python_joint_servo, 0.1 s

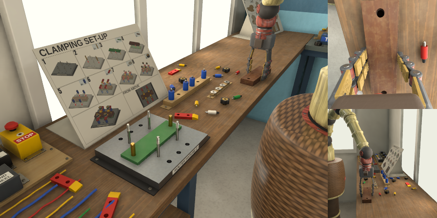R joints 50 32 30 79 0 38 -141, 440 -481 23, 0 0 -100, 100 3 0, 57. Torso joints 263. Base. Camera 7 630 460, 59 -65 -49, -75 -67 -1
arm.servo_j([0.865, 0.557, 0.532, 1.380, -0.002, 0.663, -2.466])
arm.gripper.move(0.057)
torso.move(0.263)
base.move(0.000, 0.000, 0.000)

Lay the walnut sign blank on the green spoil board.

arm.servo_j([0.864, 0.549, 0.530, 1.383, -0.002, 0.669, -2.467])
arm.gripper.move(0.047)
